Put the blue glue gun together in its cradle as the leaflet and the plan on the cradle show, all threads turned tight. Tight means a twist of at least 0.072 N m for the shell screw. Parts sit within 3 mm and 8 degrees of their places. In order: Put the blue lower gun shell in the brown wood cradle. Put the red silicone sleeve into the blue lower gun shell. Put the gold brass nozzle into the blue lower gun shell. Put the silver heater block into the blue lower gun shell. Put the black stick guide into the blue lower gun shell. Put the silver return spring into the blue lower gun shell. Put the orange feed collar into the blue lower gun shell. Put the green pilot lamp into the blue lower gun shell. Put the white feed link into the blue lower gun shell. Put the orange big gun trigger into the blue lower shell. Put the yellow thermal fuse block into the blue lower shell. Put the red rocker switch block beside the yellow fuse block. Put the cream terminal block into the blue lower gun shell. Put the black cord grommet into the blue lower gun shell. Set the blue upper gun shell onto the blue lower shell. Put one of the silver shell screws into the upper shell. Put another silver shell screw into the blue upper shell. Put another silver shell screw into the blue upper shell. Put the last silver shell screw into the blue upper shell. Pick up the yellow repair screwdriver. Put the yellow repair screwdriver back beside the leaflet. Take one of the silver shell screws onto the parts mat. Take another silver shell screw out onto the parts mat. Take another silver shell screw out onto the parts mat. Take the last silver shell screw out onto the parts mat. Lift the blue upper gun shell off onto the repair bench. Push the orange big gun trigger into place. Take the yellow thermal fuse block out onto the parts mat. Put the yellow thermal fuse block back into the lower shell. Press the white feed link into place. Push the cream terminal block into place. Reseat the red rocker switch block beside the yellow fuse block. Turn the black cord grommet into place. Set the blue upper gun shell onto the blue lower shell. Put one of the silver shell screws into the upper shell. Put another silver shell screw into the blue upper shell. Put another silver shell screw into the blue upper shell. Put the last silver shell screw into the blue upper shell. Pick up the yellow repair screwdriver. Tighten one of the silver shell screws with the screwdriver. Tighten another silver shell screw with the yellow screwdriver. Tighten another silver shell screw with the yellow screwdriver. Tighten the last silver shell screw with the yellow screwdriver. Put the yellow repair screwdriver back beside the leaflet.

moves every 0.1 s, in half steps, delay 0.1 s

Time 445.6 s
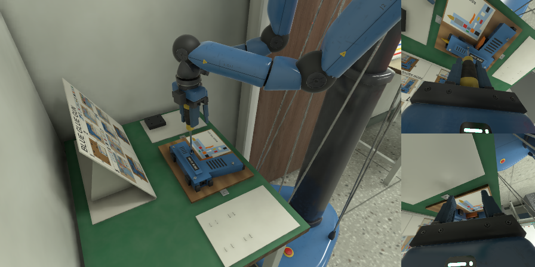C539 R497654458510587451598500520060e566576478 L492620412500600500579500439030e568567390

L500498500500384500500
L500500500500392500500
L500506500500434500500
L500512500500478500500
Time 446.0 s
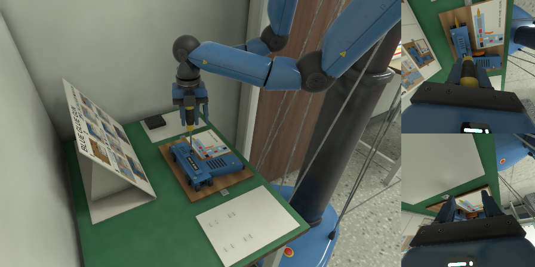C539 R497654458510587451598500520060e566576478 L492620412500600500599500515030e568567390

hold
L502508500
hold
hold
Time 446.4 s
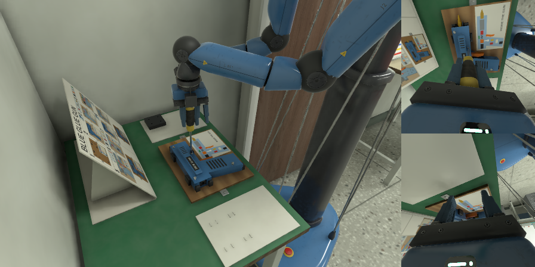C539 R498654458510587451598500520060e566576478 L492621412500600500598500519030e568566390

L500508500500548500500
L500508500500594500500
L502506500500608500500
L502506500500610500500
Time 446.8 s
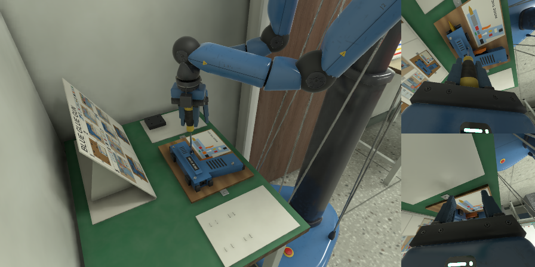C539 R497654458510587451598500520060e566576478 L492621412500600500597500475030e568566390

L500506500500610500500
L500506500500610500500
L500506498500612500500
L500506498500612500500
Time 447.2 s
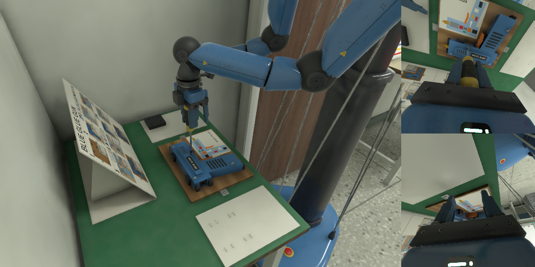C539 R497654458510587451598500520060e566576478 L492621412500600500546500411030e568567390

L500506500500610500500
L500506500500610500500
L500506500500610500500
L502506500500606500500
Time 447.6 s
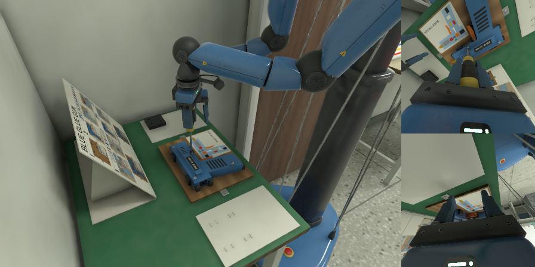C539 R497654458510587451598500520060e566576478 L492621412500600500465500406030e568566390

L502506500500580500500
L500506500500552500500
L500506498500538500500
L500506498500536500500
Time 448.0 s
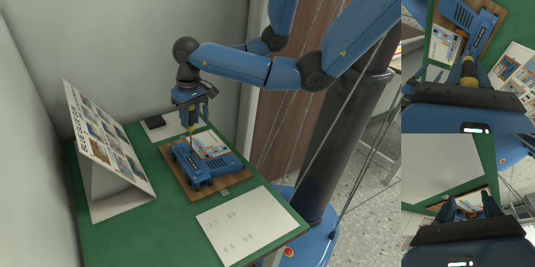C539 R497654458510587451598500520060e566576478 L492621412500600500422500437030e568566390

L500506500500536500500
L500506500500536500500
L502506500500536502500
L502506500500536502500
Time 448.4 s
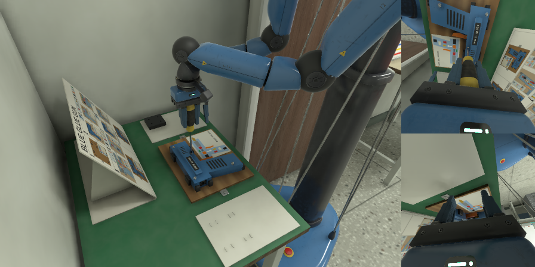C539 R497654458510587451598500520060e566576478 L492621412500600500408500460030e568566390

L500506500500536500500
L500506498500534500500
L500506498500526500500
L500506500500518500500
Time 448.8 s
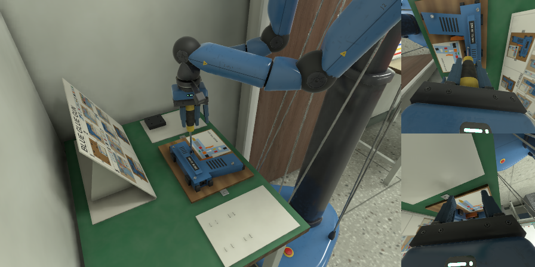C539 R497654458510587451598500520060e566576478 L492621412500600500401500484030e568567390

L500506500500514500500
L500506500500514500500
L500506500500514500500
L500506500500514500500
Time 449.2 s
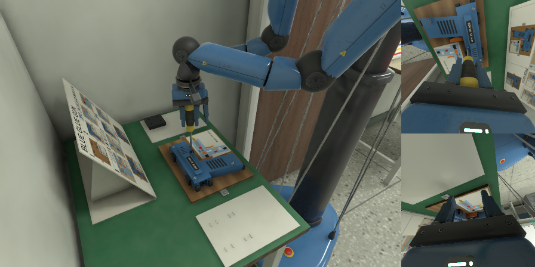C539 R497654458510587451598500520060e566576478 L492621412500600500400500494030e568566390

L500506500500514502500
L500506498500514502500
L500506498500512500500
L500506500500512500500
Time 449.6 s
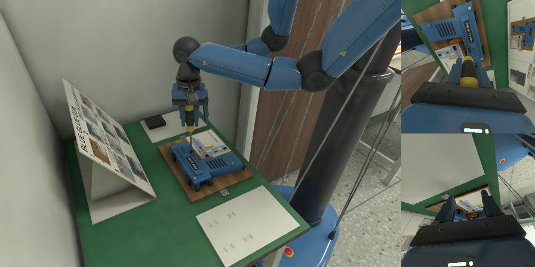C539 R497654458510587451598500520060e566576478 L492621412500600500400500503030e568567390

L500506500500514500500
L500506500500514500500
L500506500500514502500
L502506500500514502500
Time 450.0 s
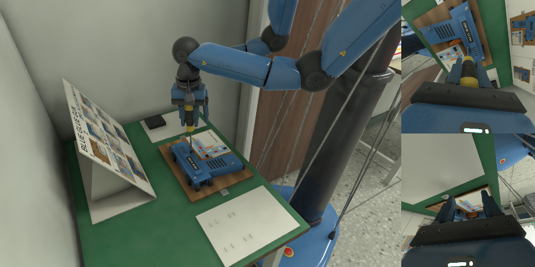C539 R497654458510587451598500520060e566576478 L492621412500600500401500511030e568566390

L500506500500514500500
L500506498500514500500
L500506498500514500500
L498500500500500500500
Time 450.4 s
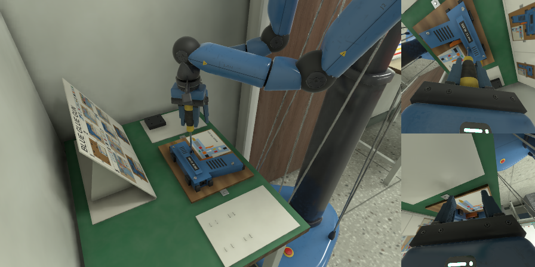C539 R497654458510587451598500520060e566576478 L492621412500600500402500520030e568566390

hold
hold
L500500500
hold
hold
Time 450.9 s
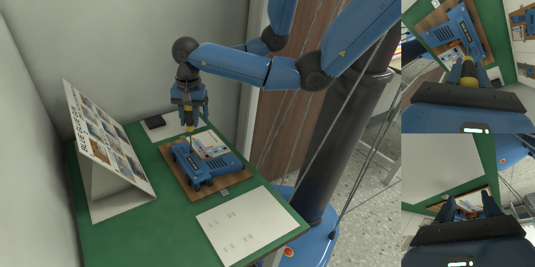C539 R497654458510587451598500520060e566576478 L492621412501600500402501518030e568566390

L500502500500514500500
L500504500500528500500
L500506500500536500500
L500506500500538500500
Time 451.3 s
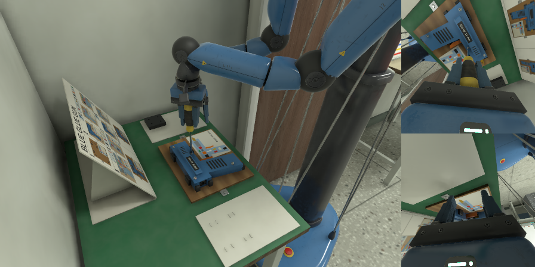C539 R497654458510587451598500520060e566576478 L492621412501600500404501528030e568566390

L500506500500538500500
L500506500500538500500
L500506500500526500500
hold
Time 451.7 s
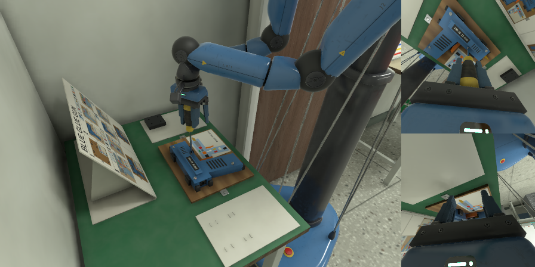C539 R497654458510587451598500520060e566576478 L492621413501600500415501552030e568566390

hold
L500506500500496502500
L500504500500488502500
L500498500500480500500
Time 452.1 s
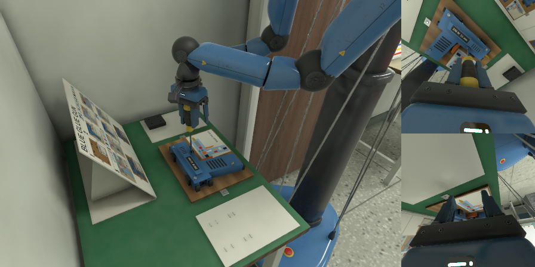C539 R497654458510587451598500520060e566576478 L492621413501600499416501554030e568566390

L500490500500480500500
L500490500500488500500
hold
L500498500500498500500
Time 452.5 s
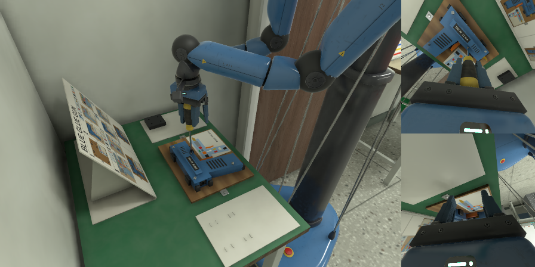C539 R497654458510587451598500520060e566576478 L492620413501600499410501544030e568566390

hold
L500496500500492500500
L500490500500454502500
L500484500500412502500
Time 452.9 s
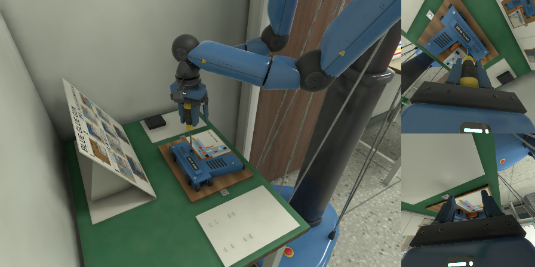C539 R497654458510587451598500520060e566576478 L492620413501600499409501541030e568566390

L506488498500396500500
L512494496500392500500
L520500492500392500500
L526500490500392500500
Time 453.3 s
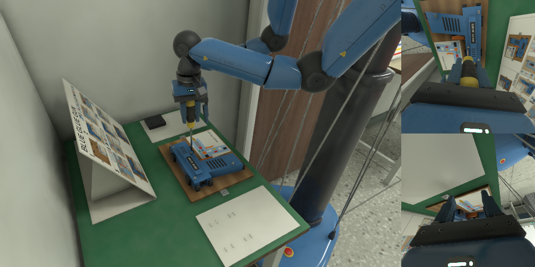C539 R497654458510587451598500520060e566576478 L493617412500600499405500468030e569567390

L534498488500390500500
L542500486500390500500
L546500484500392500500
L548500482500392500500
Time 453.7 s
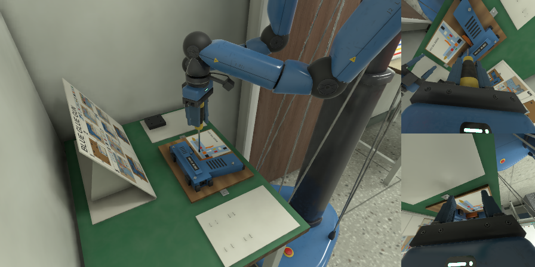C539 R497654458510587451598500520060e566576478 L500617409500600499461500408030e576570387

L550500480500390500500
L550500482500390500500
L550500482500392500500
L550500482500392500500
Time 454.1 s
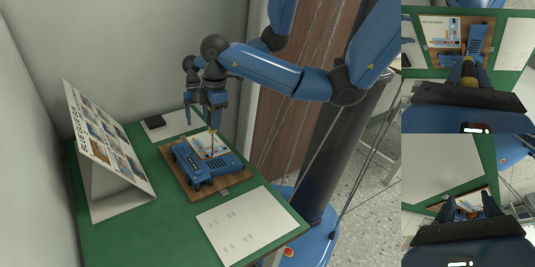C539 R497654458510587451598500520060e566576478 L511617405500600500542500409030e587573384

L546500484500390500500
L542498486500392500500
L536498488500392500500
L530500490500392500500
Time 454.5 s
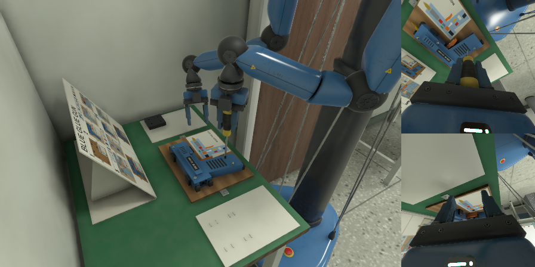C539 R497654458510587451598500520060e566576478 L521617402500600500595500470030e597575381

L520506492500392500500
L512508494500390500500
L506504498500390500500
L502500500500400502500
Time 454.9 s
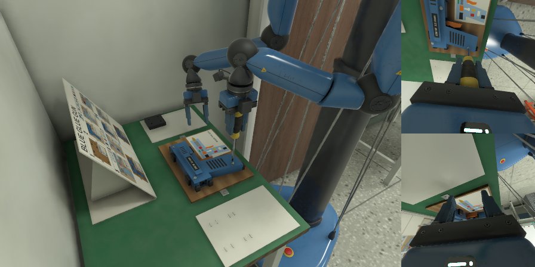C539 R497654458510587451598500520060e566576478 L526618400500600500586500551030e602576380

L500500500500438502500
L500500500500478500500
hold
hold
